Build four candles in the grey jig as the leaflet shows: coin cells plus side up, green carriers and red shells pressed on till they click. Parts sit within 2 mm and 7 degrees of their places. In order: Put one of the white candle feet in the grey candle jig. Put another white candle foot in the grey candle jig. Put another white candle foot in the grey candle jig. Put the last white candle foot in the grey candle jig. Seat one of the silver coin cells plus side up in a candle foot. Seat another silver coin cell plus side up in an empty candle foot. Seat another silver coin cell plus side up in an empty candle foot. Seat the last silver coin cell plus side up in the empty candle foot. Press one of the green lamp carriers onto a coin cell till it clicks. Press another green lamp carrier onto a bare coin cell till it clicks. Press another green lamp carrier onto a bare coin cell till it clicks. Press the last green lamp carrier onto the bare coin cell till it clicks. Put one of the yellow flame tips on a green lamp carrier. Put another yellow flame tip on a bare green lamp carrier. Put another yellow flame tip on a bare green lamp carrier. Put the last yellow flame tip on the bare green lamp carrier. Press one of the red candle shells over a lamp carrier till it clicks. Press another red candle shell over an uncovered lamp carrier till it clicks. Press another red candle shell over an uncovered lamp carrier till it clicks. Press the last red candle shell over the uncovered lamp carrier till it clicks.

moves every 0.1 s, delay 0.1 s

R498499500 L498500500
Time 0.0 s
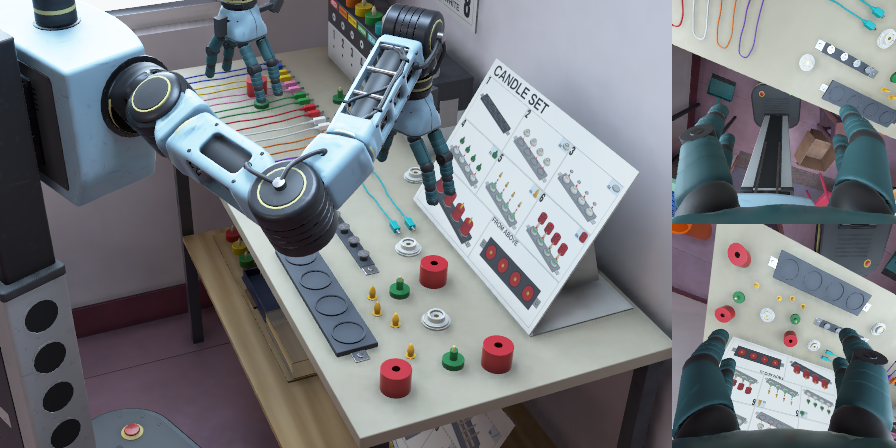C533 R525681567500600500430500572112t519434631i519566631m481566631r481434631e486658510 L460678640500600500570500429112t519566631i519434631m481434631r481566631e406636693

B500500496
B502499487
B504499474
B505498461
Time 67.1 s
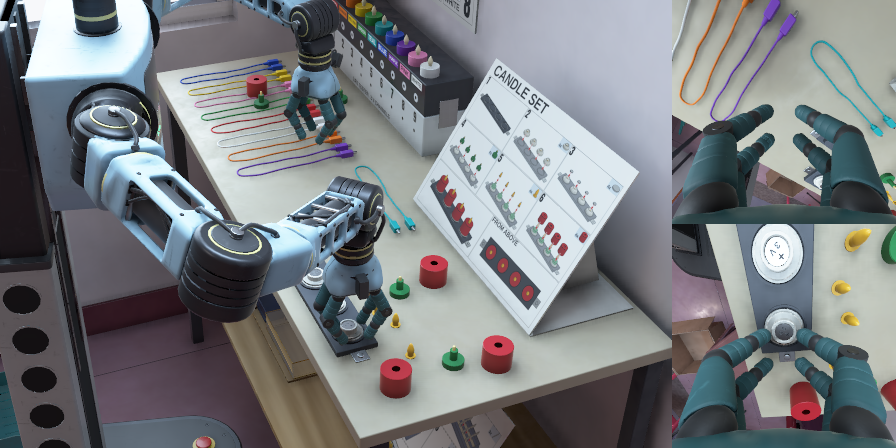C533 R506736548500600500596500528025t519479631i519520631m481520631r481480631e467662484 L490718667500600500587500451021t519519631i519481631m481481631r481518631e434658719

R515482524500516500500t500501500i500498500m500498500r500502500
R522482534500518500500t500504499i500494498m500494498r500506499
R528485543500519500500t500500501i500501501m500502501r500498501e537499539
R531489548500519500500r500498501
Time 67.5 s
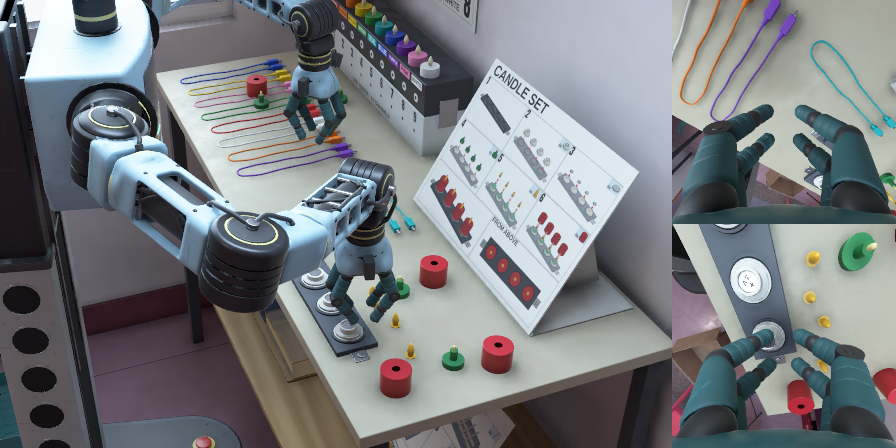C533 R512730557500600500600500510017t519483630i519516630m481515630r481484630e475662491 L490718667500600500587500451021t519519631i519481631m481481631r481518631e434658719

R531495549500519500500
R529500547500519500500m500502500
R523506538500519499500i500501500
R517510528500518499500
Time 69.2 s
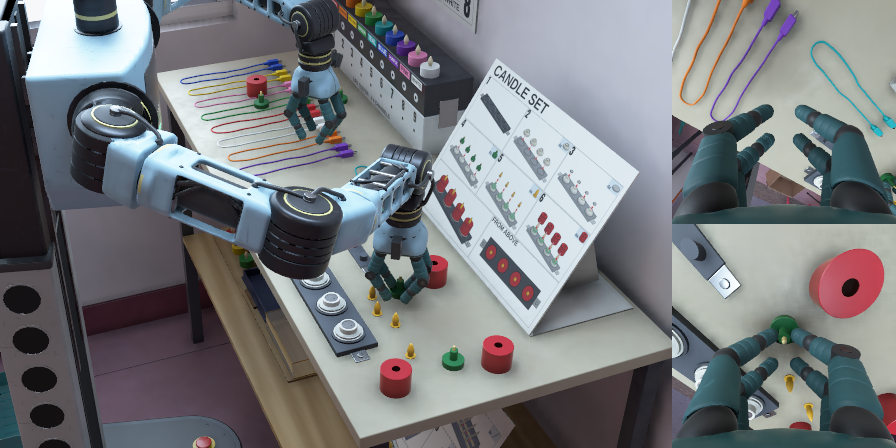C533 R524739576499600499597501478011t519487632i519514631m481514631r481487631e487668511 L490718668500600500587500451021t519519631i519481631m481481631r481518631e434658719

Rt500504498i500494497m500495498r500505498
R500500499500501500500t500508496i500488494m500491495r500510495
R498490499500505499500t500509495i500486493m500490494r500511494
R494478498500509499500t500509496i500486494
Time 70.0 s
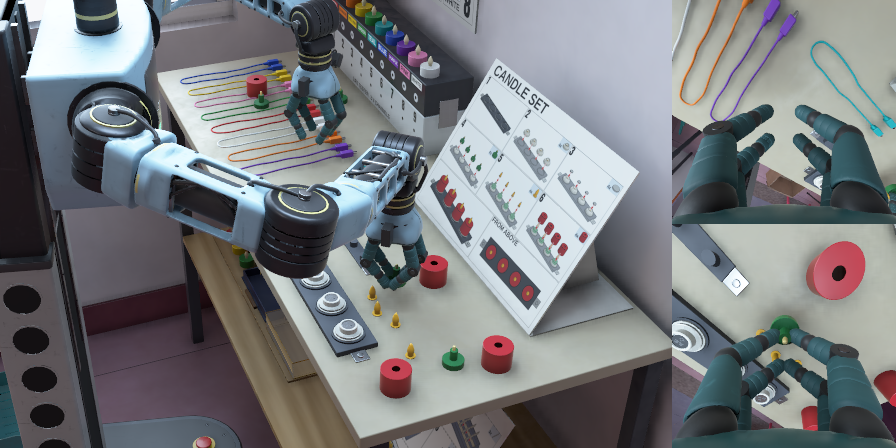C533 R519729574501600500594499465007t519490631i519512631m481506628r481494628e484663504 L490718668500600500587500451021t519519631i519481631m481481631r481518631e434658719

R440491478500516501500
R442503479500516501500
R452513483500515501500
R464517488500514501500
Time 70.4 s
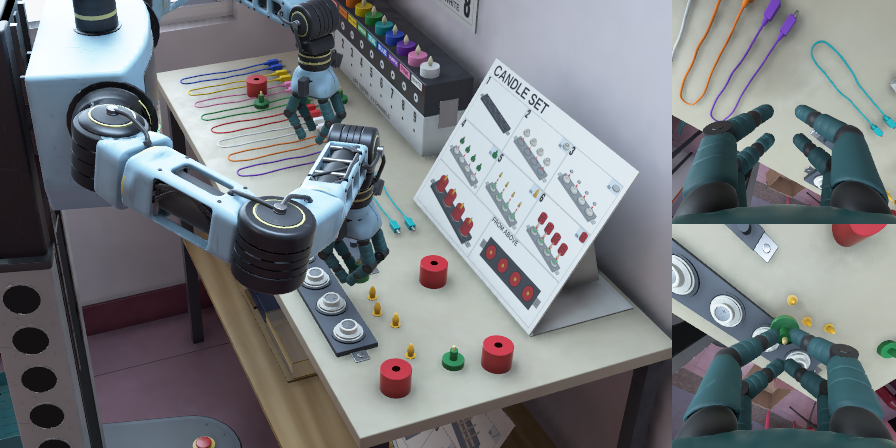C533 R504726568501600501587499451007t519490631i519512630m481506628r481494628e479663496 L490718668500600500587500451021t519519631i519481631m481481631r481518631e434658719

R478514492500511501500
hold
hold
hold
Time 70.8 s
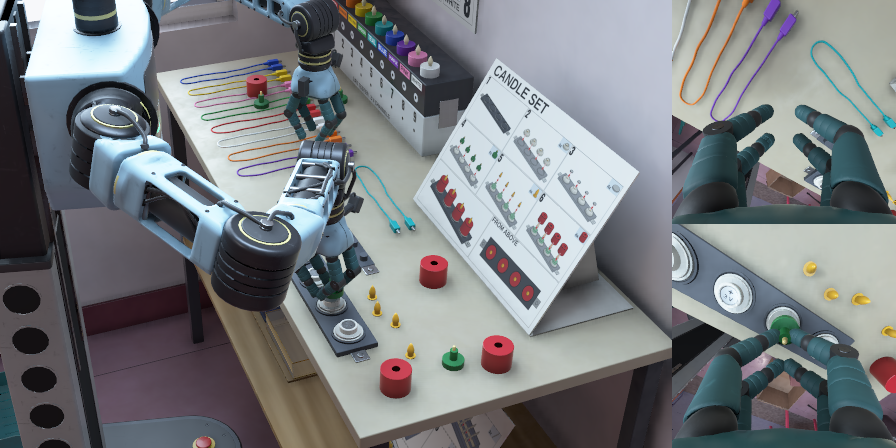C533 R495731565501600501580500440007t519490631i519512630m481506628r481494628e475665491 L490718668500600500587500451021t519519631i519481631m481481631r481518631e434658719

hold
hold
R498503501
R498506501e503498503
R498508501e503500504
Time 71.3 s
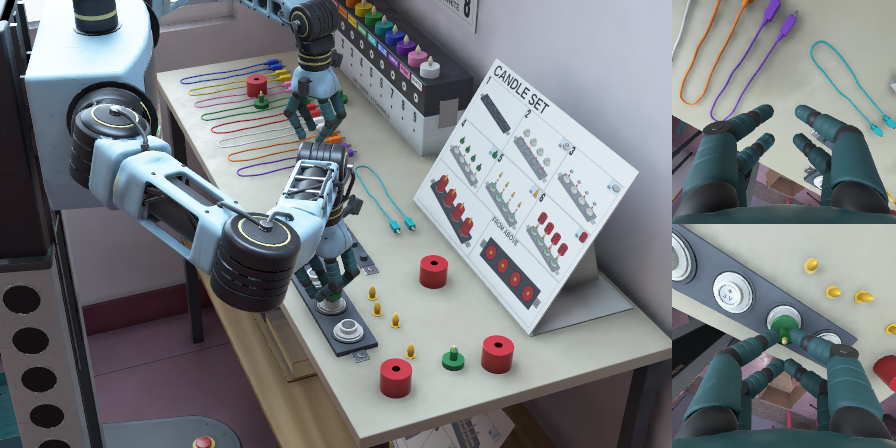C533 R495732565500600501580500440007t519490631i519512630m481506628r481494628e475665492 L490718668500600500587500451021t519519631i519481631m481481631r481518631e434658719

R499508500
R499507500
R499507499
R499508499
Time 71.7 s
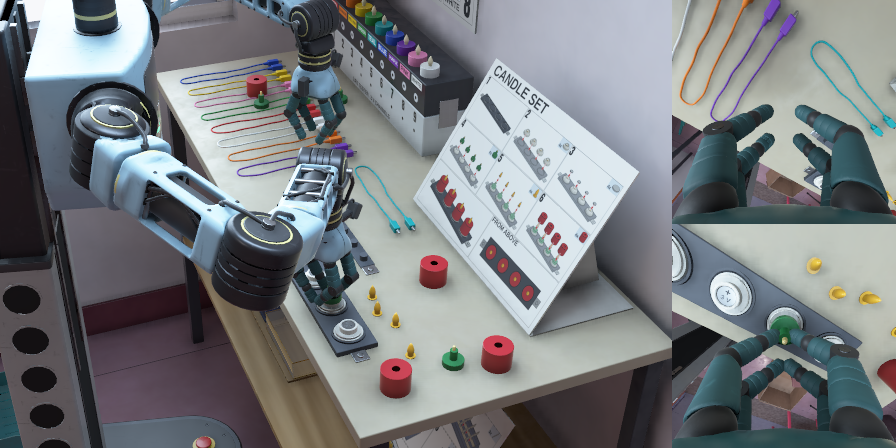C533 R494733565501600501580500440006t518490630i519512630m481506628r481494628e475665492 L490718668500600500587500451021t519519631i519481631m481481631r481518631e434658719

R499509499
R499510499
R499510499
hold
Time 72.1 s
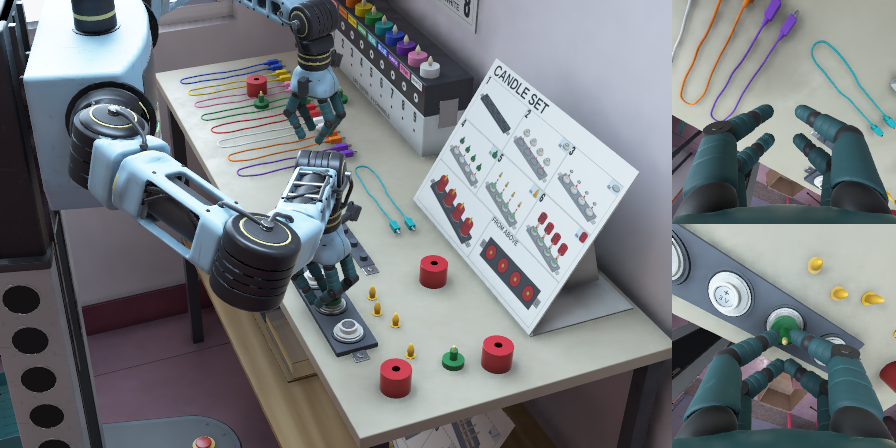C533 R494735565501600501580500440006t518490630i519513630m481506628r481494628e475666492 L490718668500600500587500451021t519519631i519481631m481481631r481518631e434658719

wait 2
R499503499
R499500499t500507497i500488496m500494497r500506497
R499499499t500502499i500496499m500498499r500502499
Rt500499500i500501500m500501500r500499500
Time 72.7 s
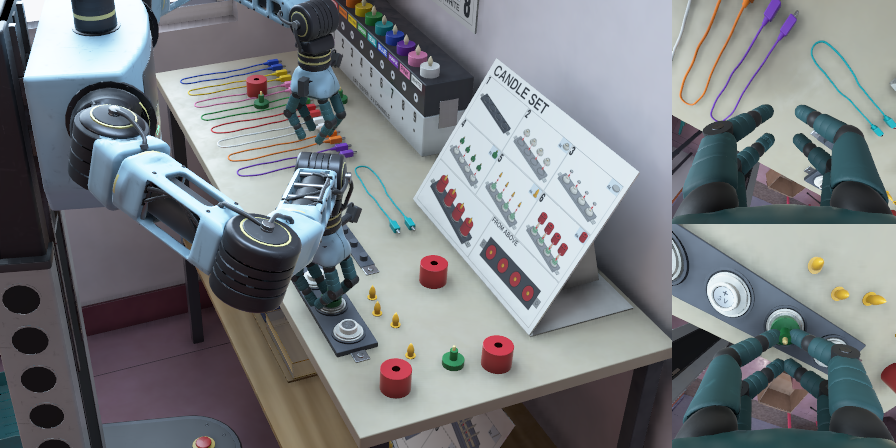C533 R495735565501600501580500440007t518490630i519513630m481506628r481494628e475666492 L490718668500600500587500451021t519519631i519481631m481481631r481518631e434658719

Rt500497500i500503500m500503500r500497500
Rt500496500i500505500m500505500r500495500
Rr500496500
hold
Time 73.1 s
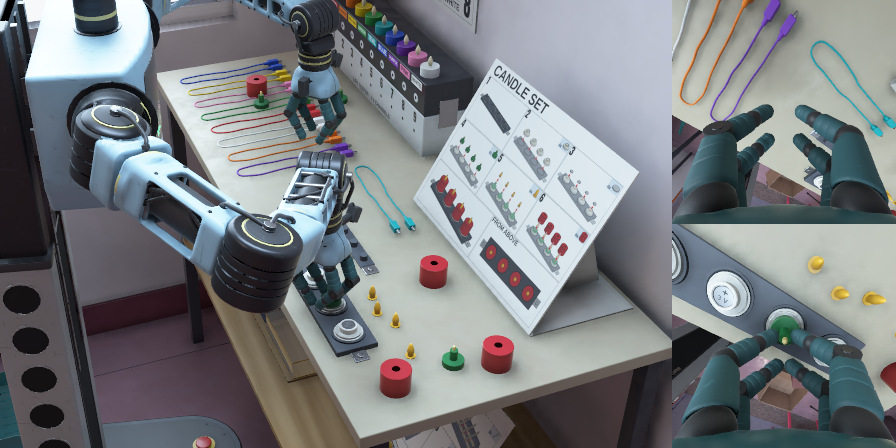C533 R494735565501600501580500440014t518486630i519516630m481510628r481490628e475666492 L490718668500600500587500451021t519519631i519481631m481481631r481518631e434658719

Rt500499500
R500498499t500498500i500499500m500504501r500496501 L499499501
R501489499t500497501i500500501m500505502r500495502 L500494508500497500500
R504477497m500505502r500494502 L501489518500495500500
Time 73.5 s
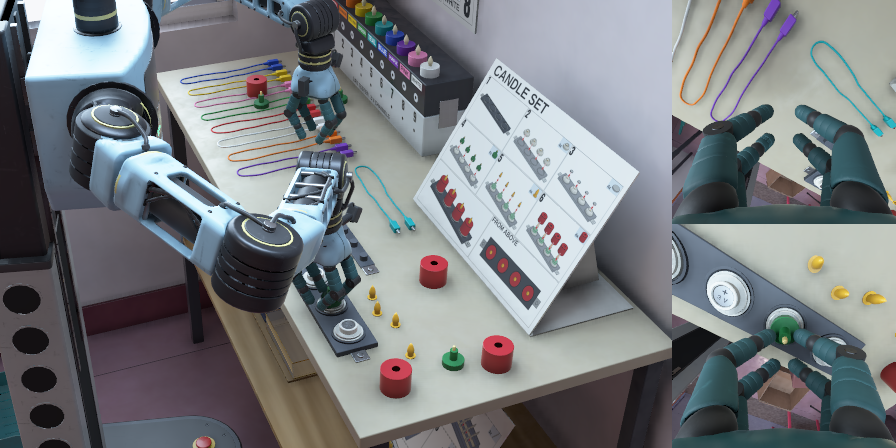C533 R495734565500600501580500440018t518483630i519517630m481514629r481486629e475665492 L490717668500600500587500451021t519519631i519481631m481481631r481518631e433658719

R512465493m500504502 L504489533500493500500
R521456487499500500500i500501500r500497501 L506492547500492500500
R533456479 L507497559500491500500
R544460473m500501500 L508501565500491500500
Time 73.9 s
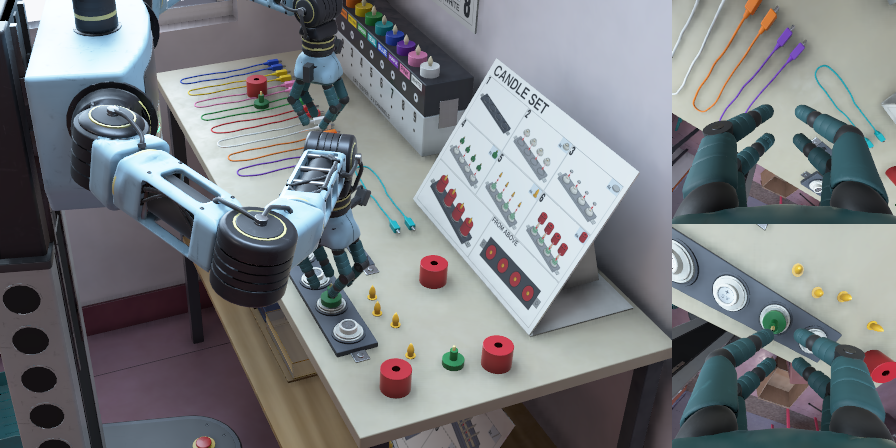C533 R500722562501600500580500440020t518482631i519518631m481517631r481482631e474661490 L492715681500600500591500459021t519519631i519481631m481481631r481518631e427657721

R552469469m500501500 L508504568501492500500
R556478466 L509507569501492500500
R556489465e502493501 L509509568501492500500
R552498467e505496505 L509511568501491500500e497500501
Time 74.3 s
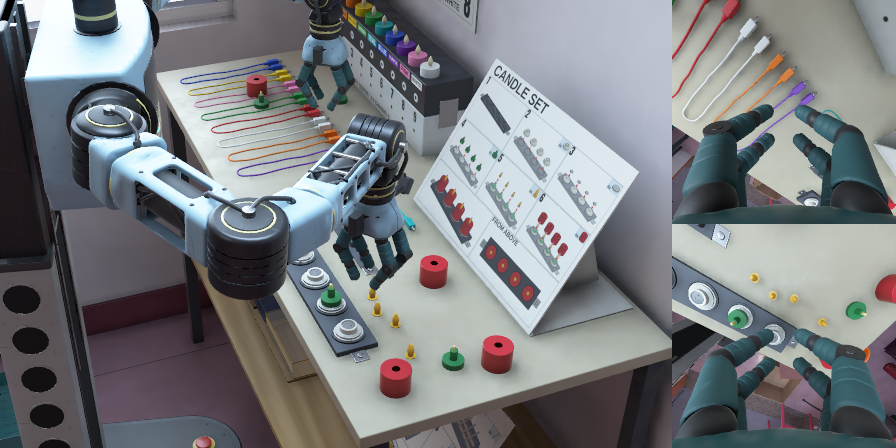C533 R517714552500600500580500440021t518482631i519519631m481518631r481482631e473658489 L496717702499600499594500467021t519519631i519481631m481481631r481518631e422657722

R542507473e506499506 L508513568501491500500e501499500
R531513480 L508514568501491499500
R518513488 L508516568501492499500
L508518567502492499500
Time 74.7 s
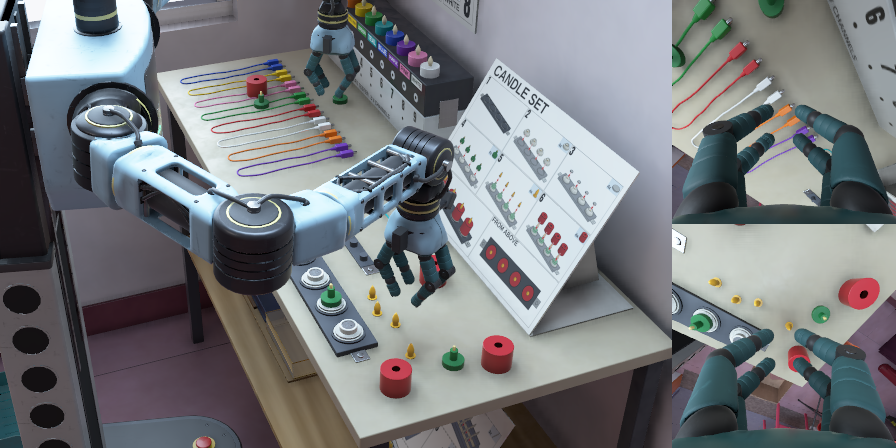C533 R528716545500600500580501440021t518482631i519519631m481518631r481482631e475657490 L498720721499600499597500475021t519519631i519481631m481481631r481518631e422657722

L508520563502492499500
L507522557502491500500
L505523545502491500500
R499500499 L504522532502492499500
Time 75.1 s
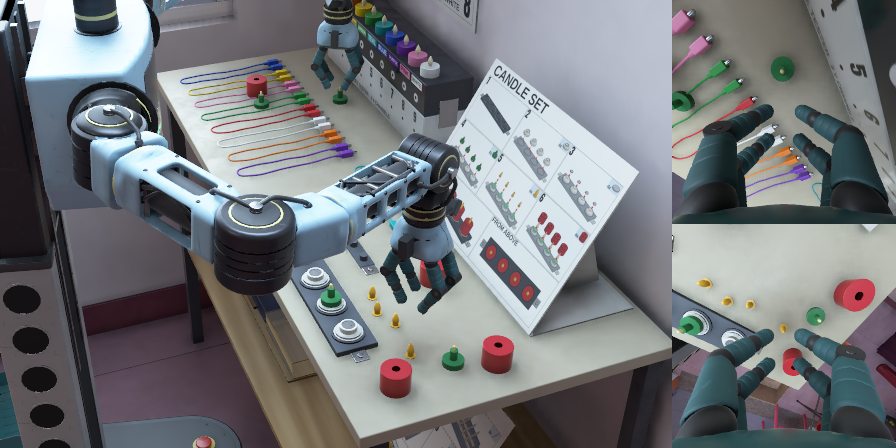C533 R530718544500600500580500440021t518482631i519519631m481518631r481482631e475658490 L501728742499600499599501485021t519519631i519481631m481481631r481518631e429659720

L502516518502494499500
hold
hold
L500500500
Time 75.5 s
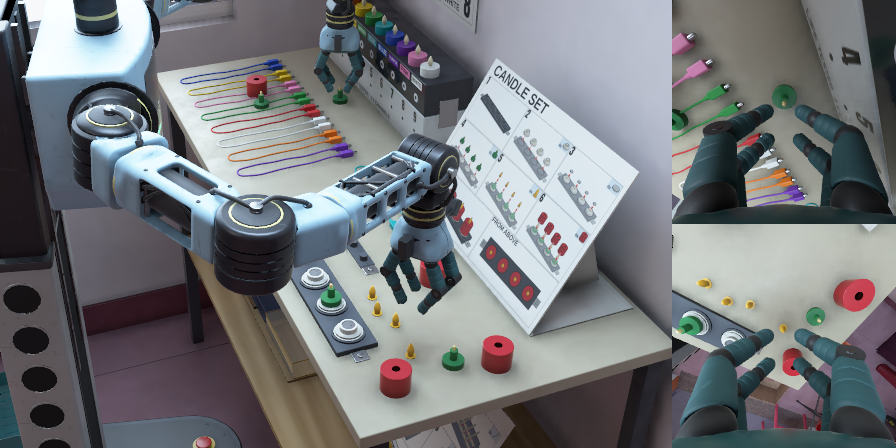C533 R530718544500600500580500440021t518482631i519519631m481518631r481482631e475658490 L502732747500600500600500490021t519519631i519481631m481481631r481518631e432661719

hold
hold
L499509499
L499518499
L499521499
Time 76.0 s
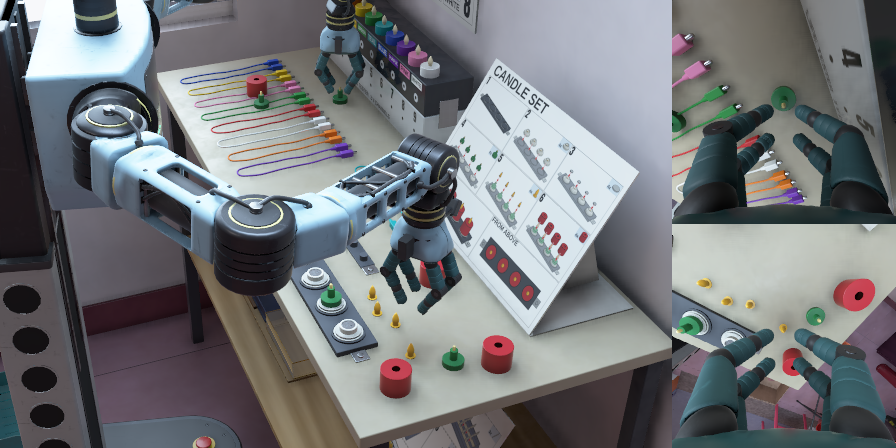C533 R530718544500600500580500440021t518482631i519519631m481518631r481482631e475658490 L502734747500600500600500490021t519519631i519481631m481481631r481518631e433662719

L499518499t500495500i500505500m500506500r500494500
L499511500
L499506499t500495500i500505500m500506500r500494500
Lt500495500i500505500m500505500r500495500
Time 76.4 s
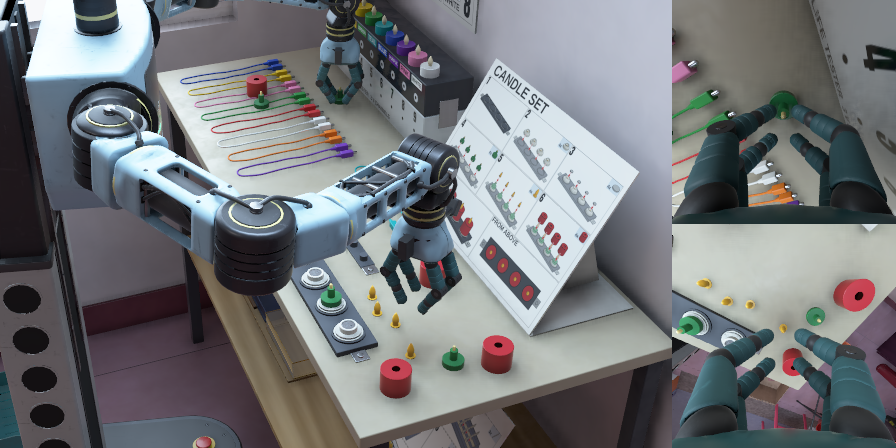C533 R530718544500600500580500440021t518482631i519519631m481518631r481482631e475658490 L502739747500600500600500490012t519514631i519486631m481487631r481513631e434663718

Lt500497500i500503500m500502500r500498500
Lt500497499i500506498m500506498r500494498
L499499498t500493497i500512495m500511495r500489495
L498494490t500490495i500517492m500515492r500485492
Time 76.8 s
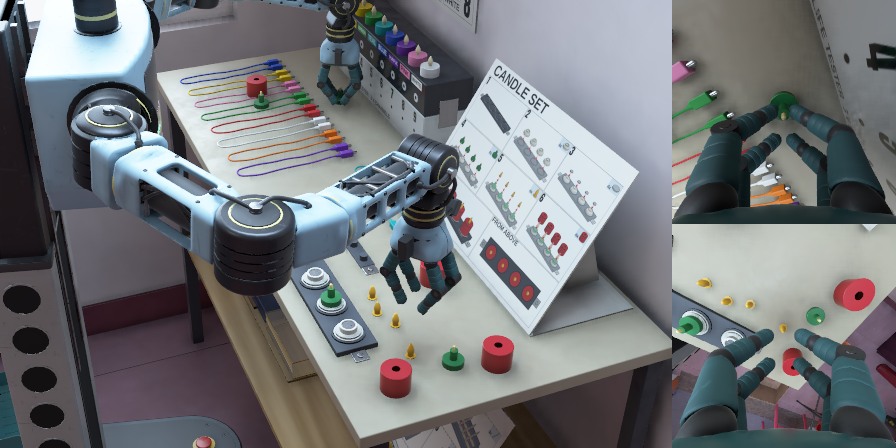C533 R530718544500600500580500440021t518482631i519519631m481518631r481482631e475658490 L502739747500600500600500490008t519512631i519488631m481493630r481507630e434664718

L496487479i500516493m500512494r500488494
L494483462t500490496i500516493m500512495r500488495
L492482448
L491484436499500500500
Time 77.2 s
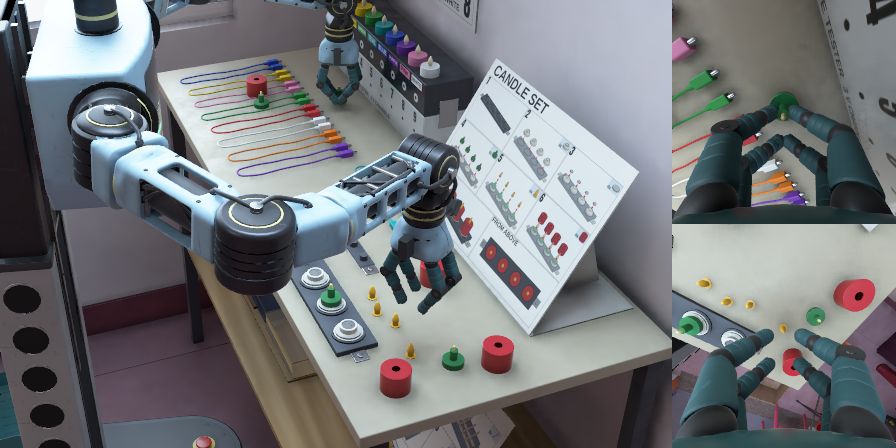C533 R530718544500600500580500440021t518482631i519519631m481518631r481482631e475658490 L501735738500600501600500490006t519511630i519488631m481494629r481506629e428661721

L491485429
L490487425
L490488424
L490490423e502497500
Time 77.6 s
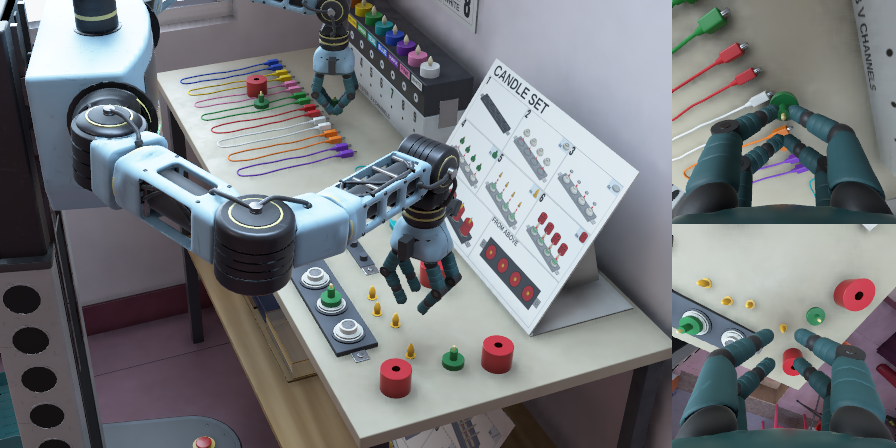C533 R530718544500600500580500440021t518482631i519519631m481518631r481482631e475658490 L498731716501600501600500490006t519511630i519488631m481494630r481506630e423660722

L489491423e507496499
L489492423e513500497
L489493423e520500495
L490493423e525504493
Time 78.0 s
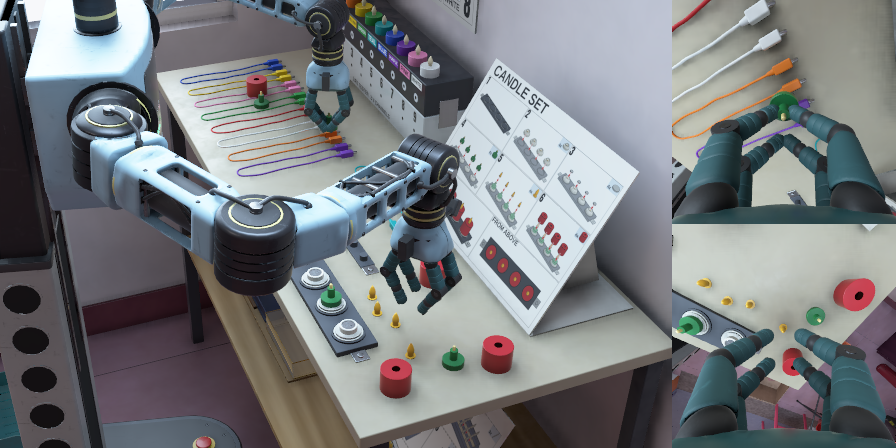C533 R530718544500600500580500440021t518482631i519519631m481518631r481482631e475658490 L495729692500600501600500490006t519511630i519488631m481494630r481506630e426659721

L490494423e530503491
L490495423e536505487
L489495423e539507484
L489495423e543509479
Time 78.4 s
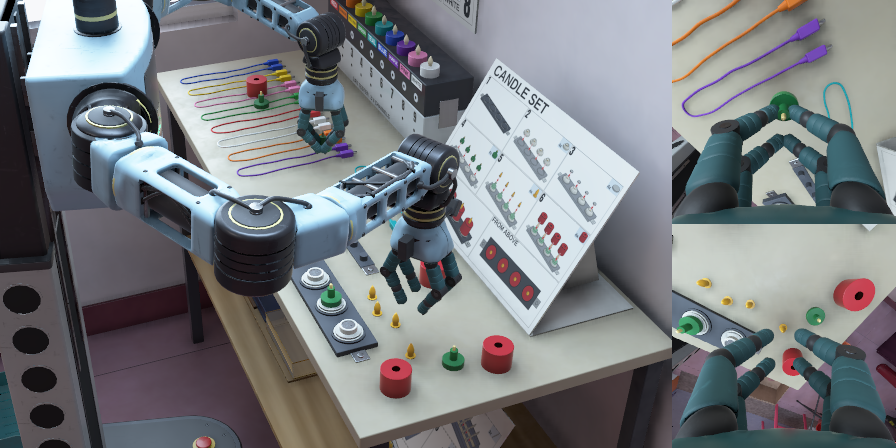C533 R530718544500600500580500440021t518482631i519519631m481518631r481482631e475658490 L492727668500600501600500491006t519511630i519488631m481494630r481506630e436660718

L489496423e546508475
L489497423
L490498424
L490498424
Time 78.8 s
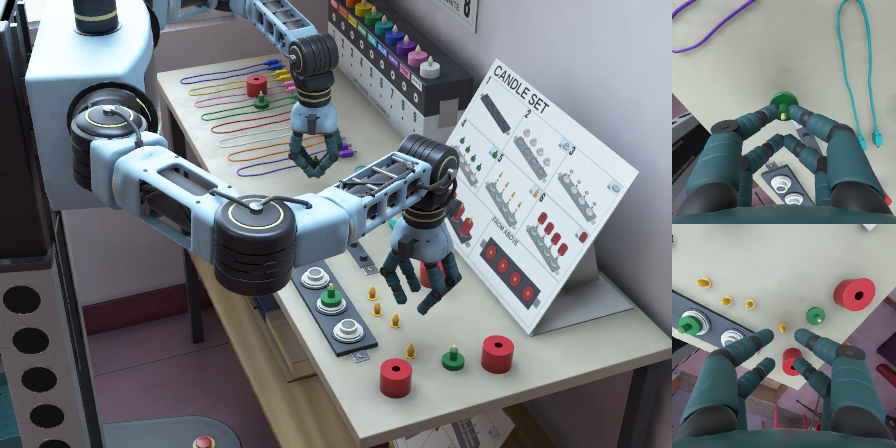C533 R530718544500600500580500440021t518482631i519519631m481518631r481482631e475658490 L489726644500600501600500491006t519511630i519488631m481494630r481506630e451663709

L490499424
L489500424
L489502424
L490503427
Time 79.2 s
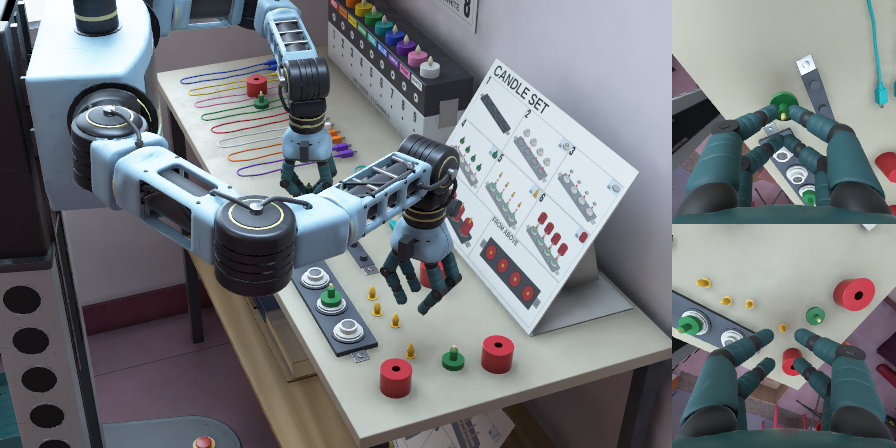C533 R530718544500600500580500440021t518482631i519519631m481518631r481482631e475658490 L487726620500600501600500491006t519511630i519488631m481494630r481506630e466666693

L490506433
L492509445
L493511459
L496509475
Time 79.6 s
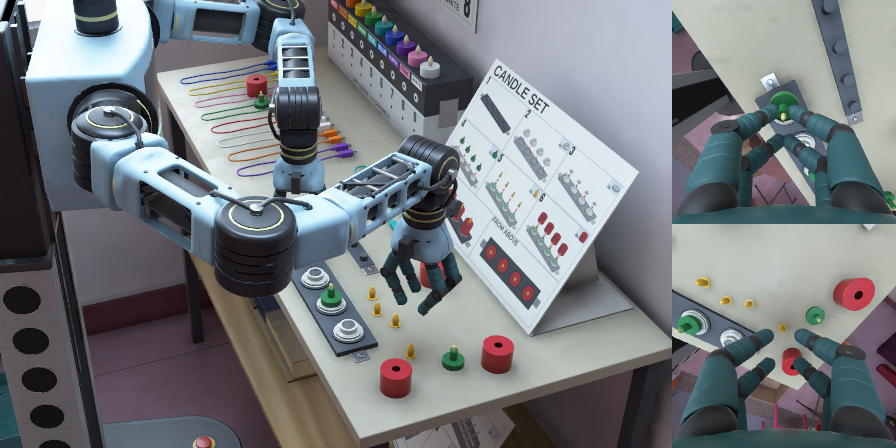C533 R530718544500600500580500440021t518482631i519519631m481518631r481482631e475658490 L484729601499600501600501490006t519511630i519488631m481494630r481506630e473670676

hold
hold
hold
hold
hold
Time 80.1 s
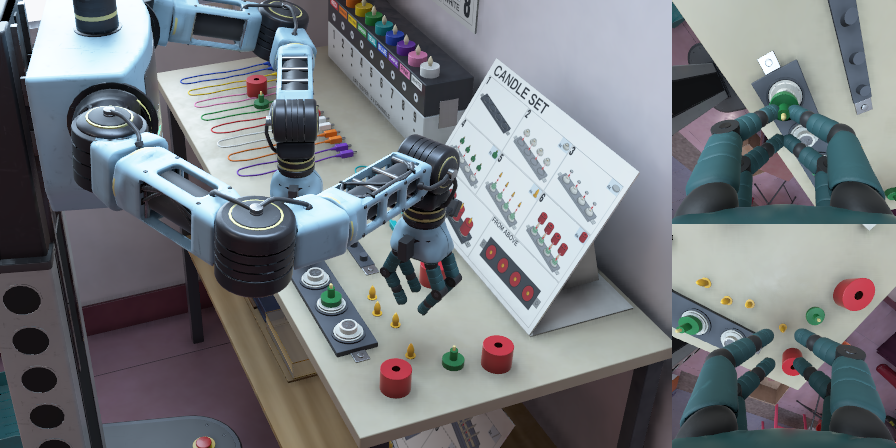C533 R530718544500600500580500440021t518482631i519519631m481518631r481482631e475658490 L484730597500600500600500490006t519511630i519488631m481494630r481506630e474671673

hold
L499500502
L499500503
hold
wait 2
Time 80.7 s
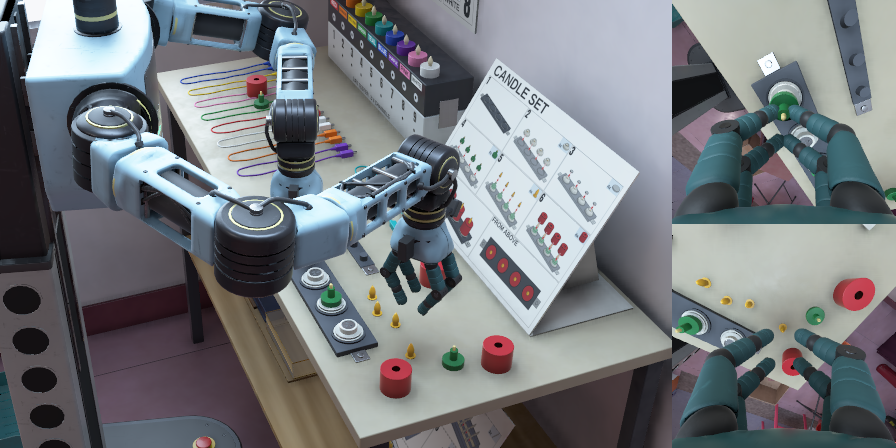C533 R530718544500600500580500440021t518482631i519519631m481518631r481482631e475658490 L484730598500600500600500490006t519511630i519488631m481494630r481506630e474671674

L499504501
L500507501
L500509501
L500509501
L499508500
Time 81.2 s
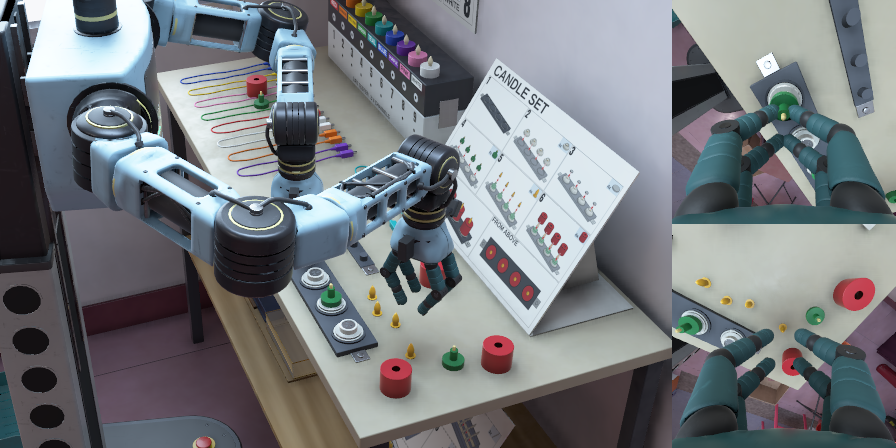C533 R530718544500600500580500440021t518482631i519519631m481518631r481482631e475658490 L484732598500600500600500490006t519511630i519488631m481494630r481506630e473672674

L499508500
L499508501
L499509501
L499509501
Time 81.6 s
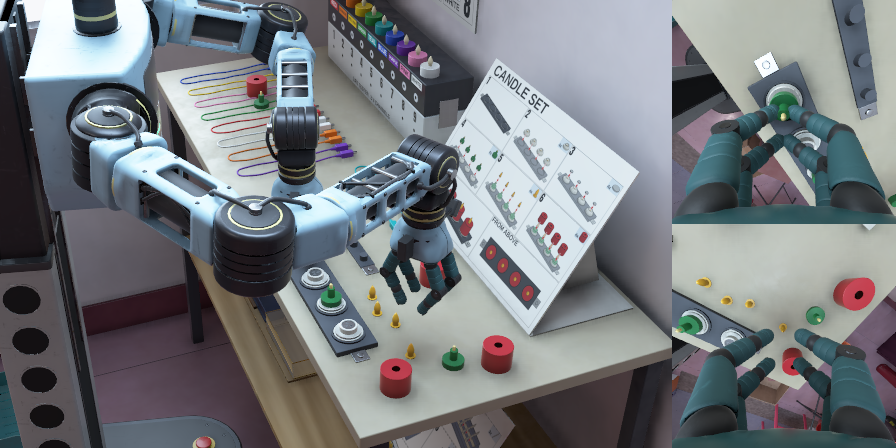C533 R530718544500600500580500440021t518482631i519519631m481518631r481482631e475658490 L484734598500600500600500490006t519511630i519489631m481494630r481506630e473672673

L499509501
L499507501
hold
hold
